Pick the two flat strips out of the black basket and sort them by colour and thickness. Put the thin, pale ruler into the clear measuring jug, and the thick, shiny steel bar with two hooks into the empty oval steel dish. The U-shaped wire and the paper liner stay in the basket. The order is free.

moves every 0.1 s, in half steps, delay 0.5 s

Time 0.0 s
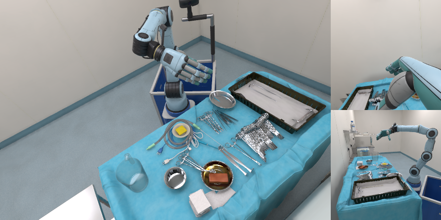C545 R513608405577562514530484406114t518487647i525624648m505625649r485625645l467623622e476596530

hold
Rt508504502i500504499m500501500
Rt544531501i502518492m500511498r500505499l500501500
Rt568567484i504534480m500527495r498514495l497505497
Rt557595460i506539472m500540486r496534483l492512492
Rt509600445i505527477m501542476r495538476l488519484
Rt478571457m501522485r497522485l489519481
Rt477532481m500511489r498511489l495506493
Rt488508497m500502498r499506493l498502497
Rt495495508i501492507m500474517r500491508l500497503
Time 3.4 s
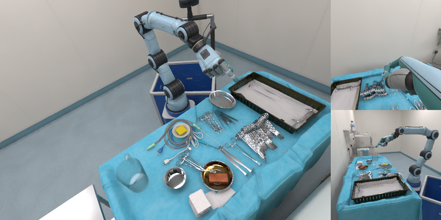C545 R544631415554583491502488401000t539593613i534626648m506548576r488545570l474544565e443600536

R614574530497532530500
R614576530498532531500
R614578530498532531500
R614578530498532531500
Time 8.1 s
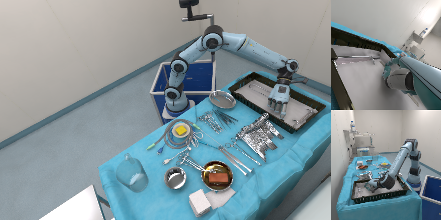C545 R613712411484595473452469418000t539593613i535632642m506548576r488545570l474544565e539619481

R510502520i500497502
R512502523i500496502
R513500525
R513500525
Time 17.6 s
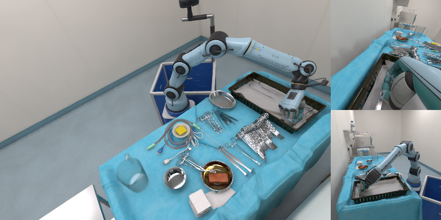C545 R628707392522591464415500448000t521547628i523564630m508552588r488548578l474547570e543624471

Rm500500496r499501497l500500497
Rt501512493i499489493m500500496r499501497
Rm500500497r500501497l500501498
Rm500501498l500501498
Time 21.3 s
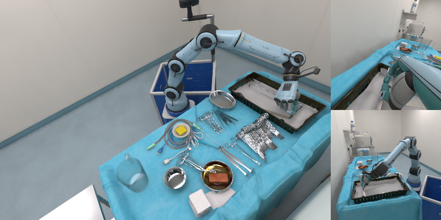C545 R621694396522590463428490432000t522545629i524562630m508554574r488551566l474550560e532615477

R480464529508482494500t503520487
R491480516505490497500t504521486i504483489
Rt503517489i503486491m500500499r499501500
Rt503513492i502490495m500500498r499501499l500501499
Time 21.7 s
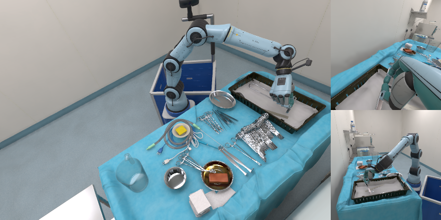C545 R618687402530591470438495422000t522545629i523562630m508554575r488551566l474550560e521608482

Rt502511493i501492496m500500499
Rl501500500
R488496505500492500500m500500501
R470488514498478499500
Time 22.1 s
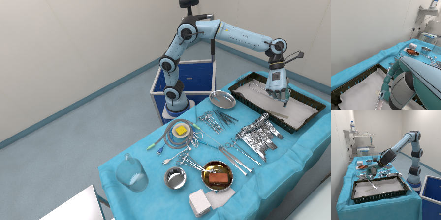C545 R615681407536591477446500416000t521545629i522562630m508554575r488551566l474550560e510602486

R451482522496464501500
R441478527494456500500t502513491i502491494r500500501
R435482532494454500500t502515490i502489493
R430484536494454498500t503517489i503487492
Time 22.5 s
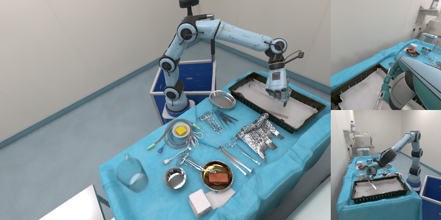C545 R615681408536591477446500416000t521545629i522562630m508554573r487552566l473550560e509602486

R422490540496454501500t503519488i502485491
R415494542496454501500t503520487i500484489
R410496545496454501500t505521485
R406496545496454501500
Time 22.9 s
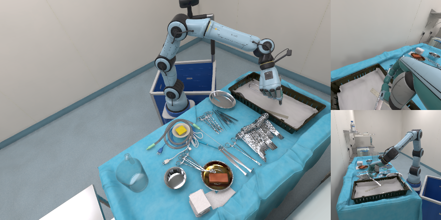C545 R607678411539590483465498406000t521545629i523562630m508554574r488552566l474550560e498599490

R405496547496454501500i503483488
R405498547496454501500
R413502543496458499500e417492568
R425504537496464499500
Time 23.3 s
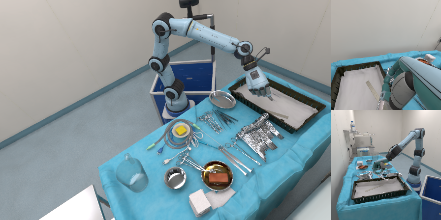C545 R594677418543590491492494400000t520545629i523562630m508554574r488552567l474550560e477596497

R438506530497470501500
R445510528497472501500
R447520529497474501500
R445530528497474501500t505520486i503485490
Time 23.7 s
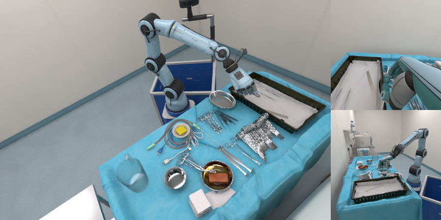C545 R578676427544590501519492402000t520545629i523562630m508554574r488552567l474550560e457596508

R445542527497476501500t505522485i503483489e482528549
R447556527498478499500
R457558524498482499500
R472540516498488499500
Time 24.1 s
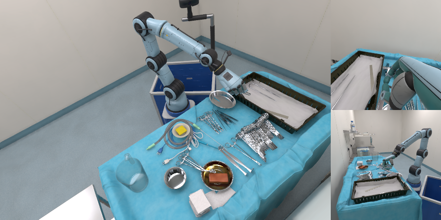C545 R567678433544590507537490408000t520545629i523562630m508554574r488552567l474550560e448595518

R487518506
hold
Rt505519487i503486491r500500499
Rt505515490i502490494m500500499l500500499
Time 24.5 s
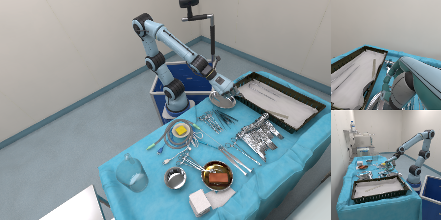C545 R557686437542590512549488413000t520545629i523562630m508554574r488552567l474550560e444599527

R500500500t504512492i501493496
R498512499
R496528501m500500501l501500501
R494540500
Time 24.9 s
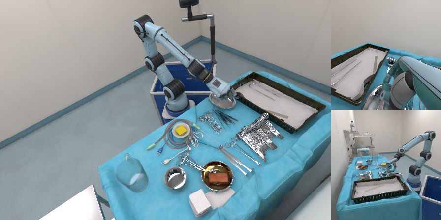C545 R555689439542590513552488416000t520545629i523562630m508554574r488552567l474550560e444602530

R494544500
R494536498
R496530499t502511493
R498524499
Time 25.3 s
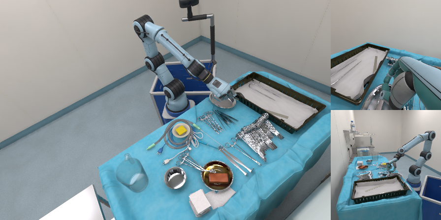C545 R555690439542590513552488416000t522546629i522563631m508554573r488552566l473550559e444602530

R500520500
R500514500
hold
hold
